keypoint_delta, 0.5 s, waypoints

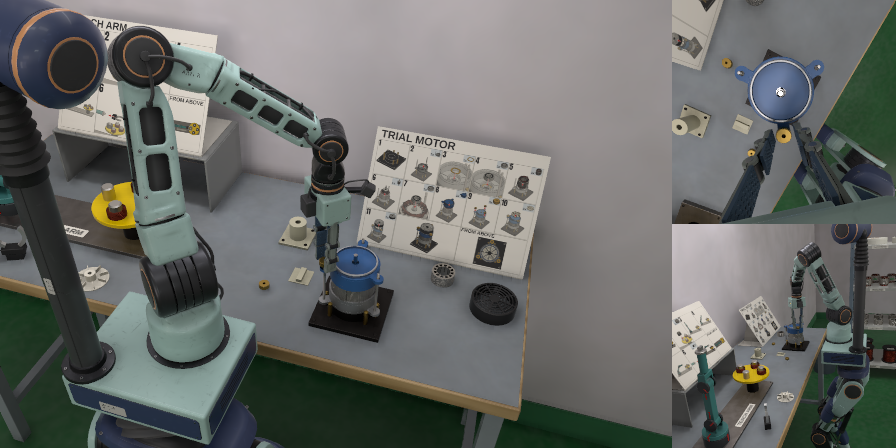R 7 882 988, 0 100 0, 42 0 -91, 33. Base. Camera 1057, 2 63 78, 100 -3 0

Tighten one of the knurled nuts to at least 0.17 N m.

R500500500469499453531499547 B499500500
